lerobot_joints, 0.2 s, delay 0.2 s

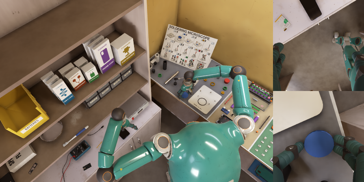R joints 117 49 -100 97 -78 67 146, 494 -82 18, -1 1 -100, -23 97 2, 56, tips 0 -37 145, 12 36 147, -12 36 147. L joints 125 139 -80 138 -63 104 -62, 223 421 205, 0 0 -100, 0 -100 0, 126, tips 0 75 145, 12 -74 147, -12 -74 147. Torso joints 428. Base. Camera -253 332 1350, 55 -3 -84, -19 -98 -9
{"right_j1.pos": 116.9, "right_j2.pos": 48.7, "right_j3.pos": -100.3, "right_j4.pos": 97.1, "right_j5.pos": -77.8, "right_j6.pos": 67.1, "right_j7.pos": 145.6, "right_grip.pos": 45, "right_thumb_x.pos": 0.0, "right_thumb_y.pos": -37.1, "right_thumb_z.pos": 145.4, "right_index_x.pos": 11.5, "right_index_y.pos": 36.3, "right_index_z.pos": 146.6, "right_middle_x.pos": -11.5, "right_middle_y.pos": 36.3, "right_middle_z.pos": 146.6, "left_j1.pos": 124.7, "left_j2.pos": 138.6, "left_j3.pos": -80.0, "left_j4.pos": 137.6, "left_j5.pos": -62.5, "left_j6.pos": 104.2, "left_j7.pos": -61.6, "left_grip.pos": 100, "left_thumb_x.pos": 0.0, "left_thumb_y.pos": 75.1, "left_thumb_z.pos": 145.5, "left_index_x.pos": 11.5, "left_index_y.pos": -74.0, "left_index_z.pos": 146.6, "left_middle_x.pos": -11.5, "left_middle_y.pos": -74.0, "left_middle_z.pos": 146.6, "t1.pos": 428.1, "forward.pos": 0.0, "left.pos": 0.0, "turn_left.pos": 0.0}

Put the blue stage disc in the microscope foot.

{"right_j1.pos": 117.1, "right_j2.pos": 48.8, "right_j3.pos": -100.2, "right_j4.pos": 97.3, "right_j5.pos": -77.6, "right_j6.pos": 67.3, "right_j7.pos": 145.7, "right_grip.pos": 30, "right_thumb_x.pos": 0.0, "right_thumb_y.pos": -26.7, "right_thumb_z.pos": 143.7, "right_index_x.pos": 11.5, "right_index_y.pos": 28.7, "right_index_z.pos": 145.8, "right_middle_x.pos": -11.5, "right_middle_y.pos": 28.8, "right_middle_z.pos": 145.8, "left_j1.pos": 124.7, "left_j2.pos": 138.6, "left_j3.pos": -80.0, "left_j4.pos": 137.6, "left_j5.pos": -62.5, "left_j6.pos": 104.2, "left_j7.pos": -61.6, "left_grip.pos": 100, "left_thumb_x.pos": 0.0, "left_thumb_y.pos": 75.1, "left_thumb_z.pos": 145.4, "left_index_x.pos": 11.5, "left_index_y.pos": -74.0, "left_index_z.pos": 146.6, "left_middle_x.pos": -11.5, "left_middle_y.pos": -74.0, "left_middle_z.pos": 146.6, "t1.pos": 428.1, "forward.pos": 0.0, "left.pos": 0.1, "turn_left.pos": 0.0}
